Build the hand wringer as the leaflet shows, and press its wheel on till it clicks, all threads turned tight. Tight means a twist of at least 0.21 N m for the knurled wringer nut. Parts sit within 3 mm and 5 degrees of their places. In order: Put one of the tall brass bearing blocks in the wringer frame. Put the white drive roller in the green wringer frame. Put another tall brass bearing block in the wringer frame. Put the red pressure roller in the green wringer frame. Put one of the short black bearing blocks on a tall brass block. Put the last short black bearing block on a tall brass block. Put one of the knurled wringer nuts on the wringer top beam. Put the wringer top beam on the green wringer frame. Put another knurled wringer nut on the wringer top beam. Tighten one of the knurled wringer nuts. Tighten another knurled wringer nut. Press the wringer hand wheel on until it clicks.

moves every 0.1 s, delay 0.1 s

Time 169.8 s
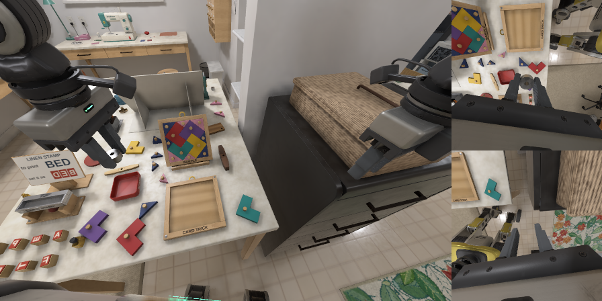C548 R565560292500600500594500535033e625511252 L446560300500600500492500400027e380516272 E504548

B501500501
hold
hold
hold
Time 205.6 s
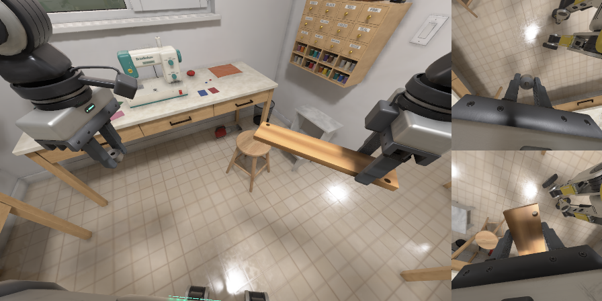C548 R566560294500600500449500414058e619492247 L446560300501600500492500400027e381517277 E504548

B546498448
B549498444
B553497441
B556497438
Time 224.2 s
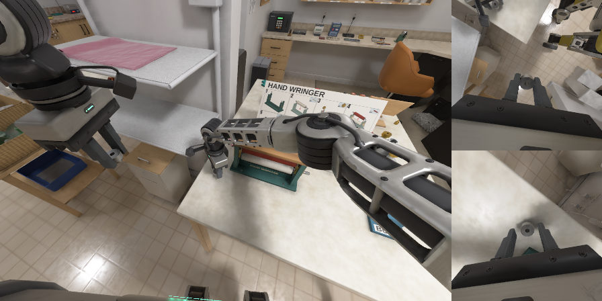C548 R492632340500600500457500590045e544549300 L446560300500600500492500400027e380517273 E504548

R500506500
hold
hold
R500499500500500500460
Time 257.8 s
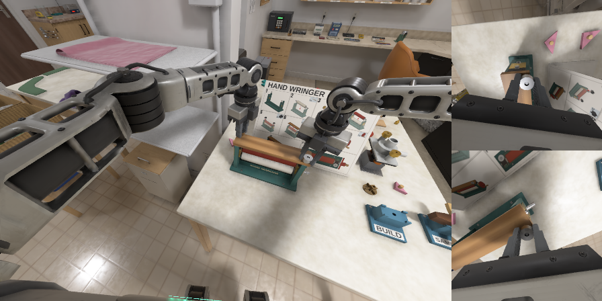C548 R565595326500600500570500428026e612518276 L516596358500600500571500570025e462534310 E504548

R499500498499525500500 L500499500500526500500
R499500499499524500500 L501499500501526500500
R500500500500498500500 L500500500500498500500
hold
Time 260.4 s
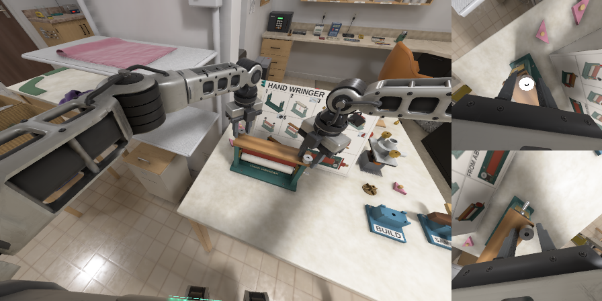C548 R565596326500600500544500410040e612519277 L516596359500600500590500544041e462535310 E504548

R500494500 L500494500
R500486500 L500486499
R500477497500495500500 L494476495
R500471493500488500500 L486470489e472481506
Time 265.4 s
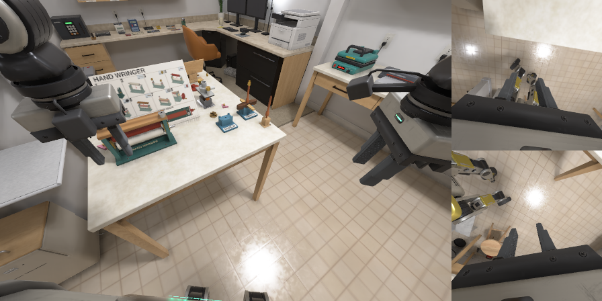C548 R564560292500600500528500596040e625513248 L445560301500600500590500543041e381521276 E504548

B477501446
R500500501 B480501452
B483501460
L499501500 B487500468
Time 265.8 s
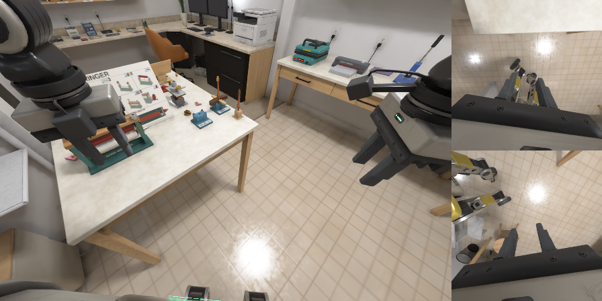C548 R565560292500600500528500596040e625513250 L445560301500600500590500543041e381521275 E504548

R499500501 L499501500 B490500476
B493500484
R499500501500499500500 L499500500 B497500493
B503500495
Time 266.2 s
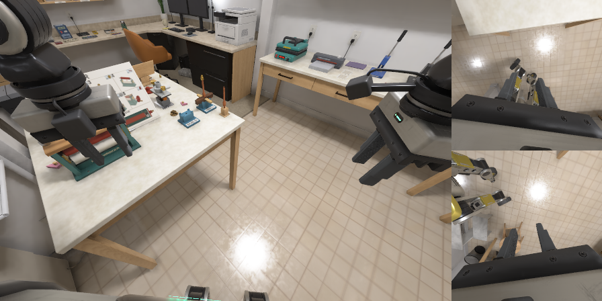C548 R564560292500600500527500596040e625513253 L445560301500600500590500543041e380521274 E504548

B511500490
B519500481
B528499472
L501500501 B536499463
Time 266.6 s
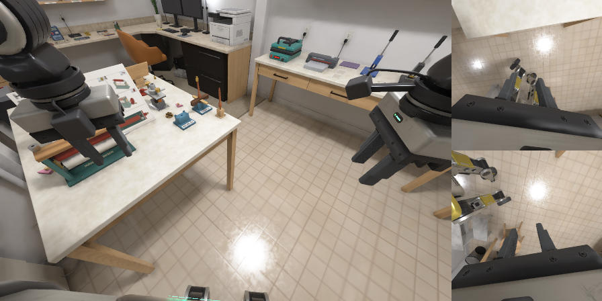C548 R564560292500600500527500596040e625513253 L445560301500600501590500543041e381521277 E504548

B544498455
R501501500 B550498449
B556497443
L501500501 B561497438
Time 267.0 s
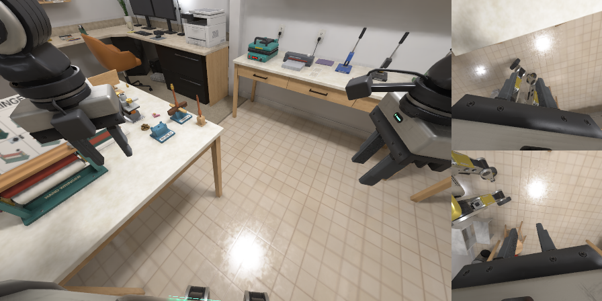C548 R564560292500600500527500596040e626513253 L445560301500600500590500543041e382521280 E504548

B565496434
B567496432
B569495430
B570495428
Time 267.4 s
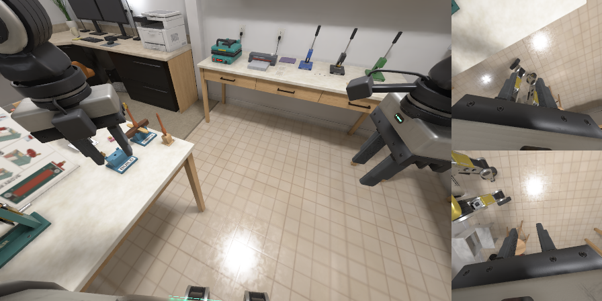C548 R564560292500600500527500596040e626513253 L445560301500600500590500543041e382521281 E504548

B570495429
B568496431
B565496434
B561496437
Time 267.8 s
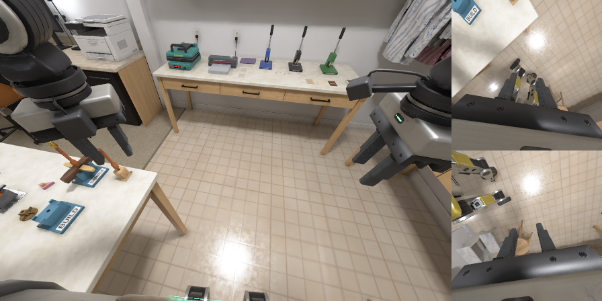C548 R564560292500600500527500596040e626513253 L445560301500600500590500543041e382521280 E504548

B557497442
B551498448
B544498455
L499500499500500500500 B537498462
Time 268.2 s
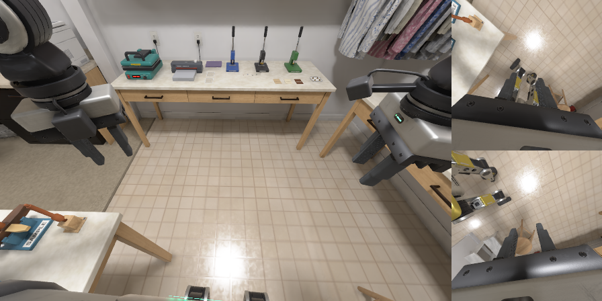C548 R564560292500600500527500596040e625513252 L445560301500600500590500543041e381521278 E504548

R500499499 B529499470
B521500478
L499500498 B512500487
R499500499 B505500496
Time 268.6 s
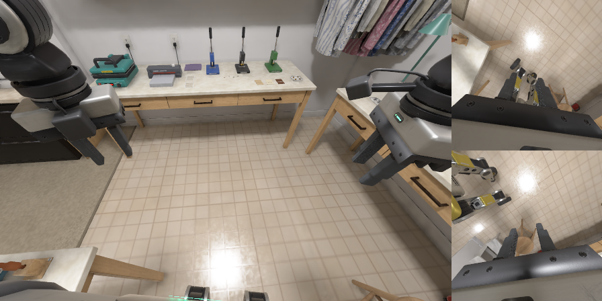C548 R564560292500600500527500596040e625513252 L445560301500600500590500543041e380521274 E504548

L500499498 B503500503
R500500500 B506500507
B511500511
B516500515
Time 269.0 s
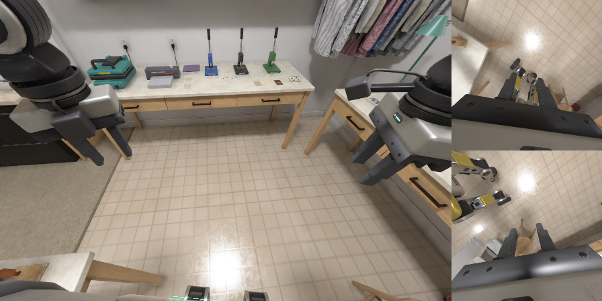C548 R564560292500600500527500596040e624513255 L445560301500600500590500543041e380521274 E504548

B521501519
B525501523
R499500501 B529501527
B533500531
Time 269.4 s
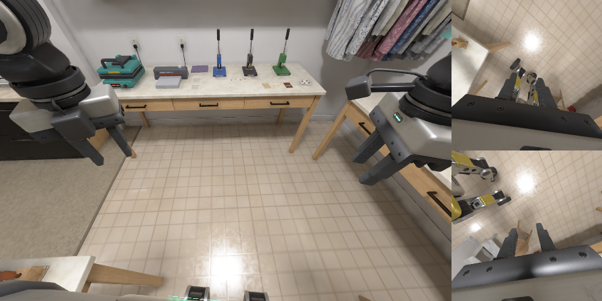C548 R564560292500600500527500596040e624513256 L445560301500600500590500543041e379521274 E504548

B537501534
B540501538
B543502542
L499500500 B547502545
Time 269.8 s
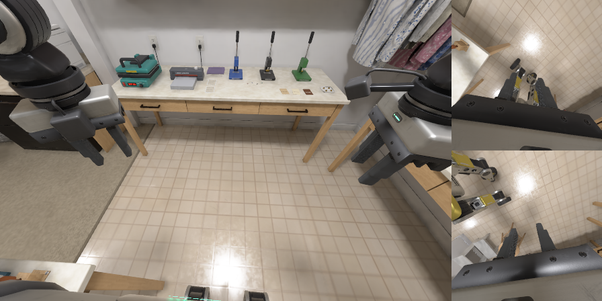C548 R564560292500600500527500596040e624513258 L445560301500600500590500543041e379521274 E504548

B551502548
B554502551
B557503554
B559504557
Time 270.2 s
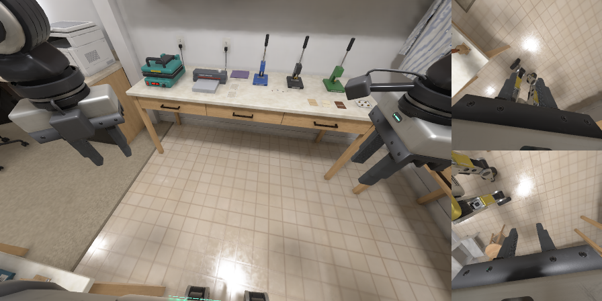C548 R564560292500600500527500596040e624513259 L444560301500600500590500543041e379521274 E504548

L499501500 B562504559
B564504561
B567504564
B569504566
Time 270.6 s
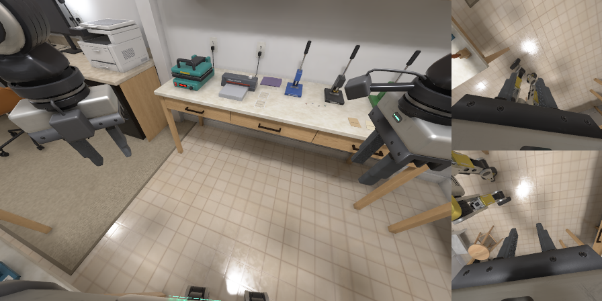C548 R564560292500600500527500596040e624513260 L444560301500600500590500543041e378521274 E504548

R499500501 B570504567
B571504568
B573505570
B574505571
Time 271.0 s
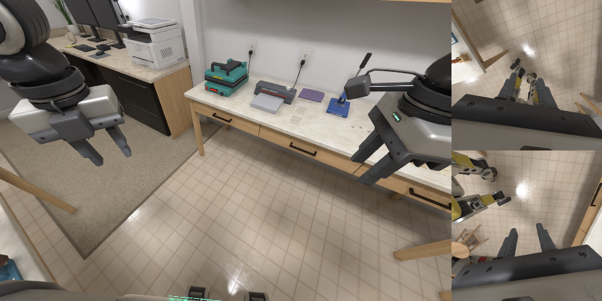C548 R564560292500600500527500596040e624513261 L444560301500600500590500543041e378521274 E504548

B575505571
B575505572
B575505572
L499500500 B575505572
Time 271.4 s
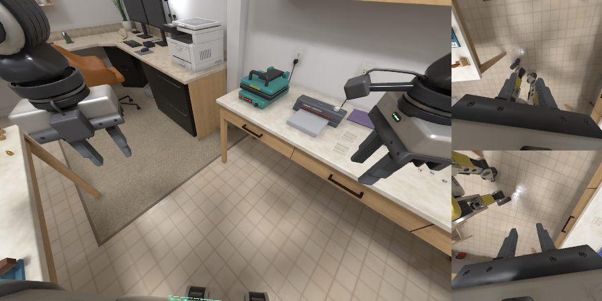C548 R564560292500600500527500596040e623513261 L444560301500600500590500543041e378521274 E504548

B575505571
B575505571
B574504571
B573504570
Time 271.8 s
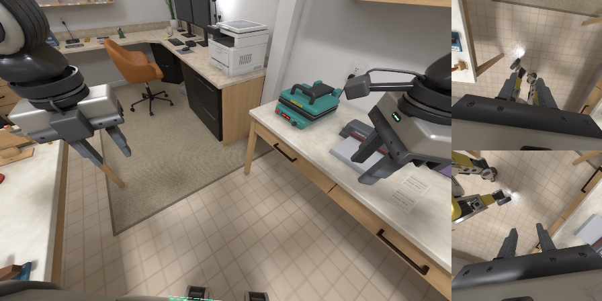C548 R564560292500600500527500596040e624513261 L444560301500600500590500543041e378521274 E504548

B571505568
B570505566
B568504565
B566503563
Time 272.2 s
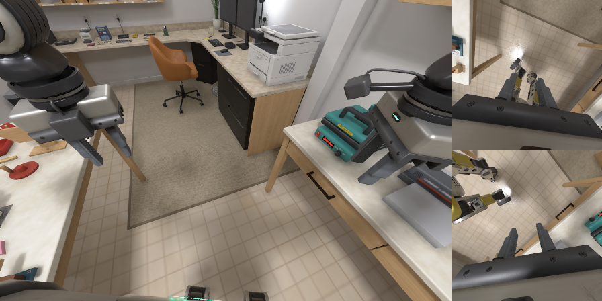C548 R564560292500600500527500596040e624513260 L444560301500600500590500543041e379521274 E504548

B564503561
B562504559
B559504557
B556503554
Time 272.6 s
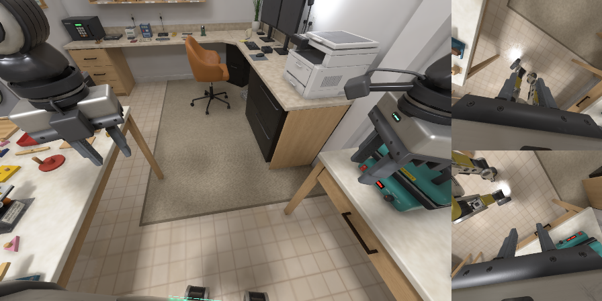C548 R564560292500600500527500596040e624513259 L444560301500600500590500543041e379521274 E504548

B553502550
B549502547
B546502544
B543501541
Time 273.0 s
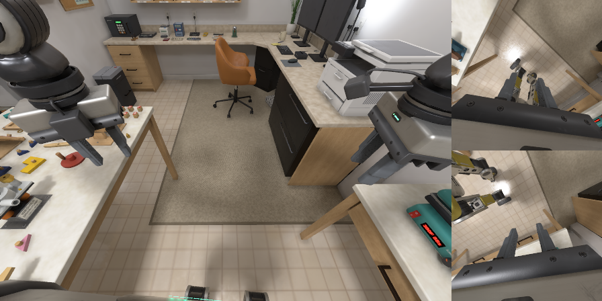C548 R564560292500600500527500596040e624513258 L444560301500600500590500543041e379521274 E504548

L500500500 B540501538
R501500499 B535501534
B531501530
B527501526
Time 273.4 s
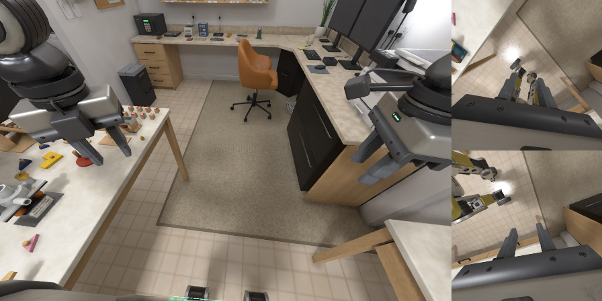C548 R564560292500600500527500596040e624513256 L444560301500600500590500543041e379521274 E504548

B524501522
B519500518
L501500500 B515500514
B510500510
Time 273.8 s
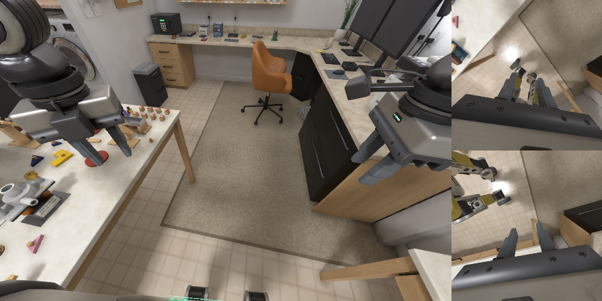C548 R564560292500600500527500596040e624513254 L444560301500600500590500543041e380521274 E504548

B506500506
B502500503
B501500505
B502500512
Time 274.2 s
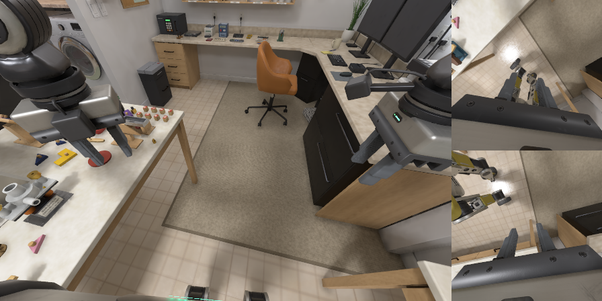C548 R564560292500600500527500596040e624513253 L445560301500600500590500543041e380521273 E504548

R500500500 B504500521
B506500529
L499500500 B507500536
B508500542
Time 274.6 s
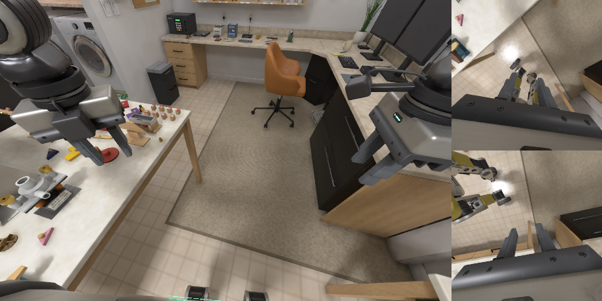C548 R564560292500600500527500596040e624513255 L445560301500600500590500543041e379521272 E504548

R499500500 B509500549
R499500501 B511501555
B512501561
L499500500 B512501566
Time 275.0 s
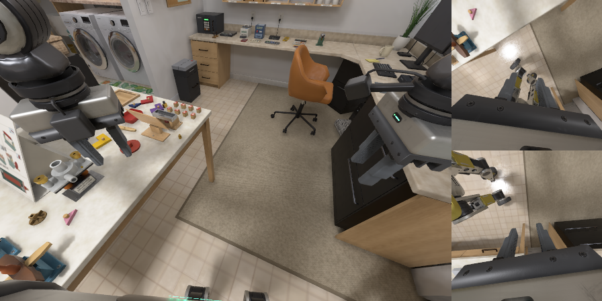C548 R564560292500600500527500596040e623513257 L444560301500600500590500543041e378521271 E504548

B513501571
B514501575
B514501578
B514501580
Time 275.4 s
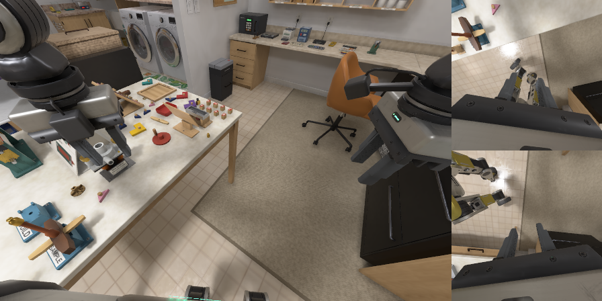C548 R564560292500600500527500596040e623513258 L444560301500600500590500543041e378521271 E504548

L500500499500499500500 B515501582
B516501583
B516501583
B515501583
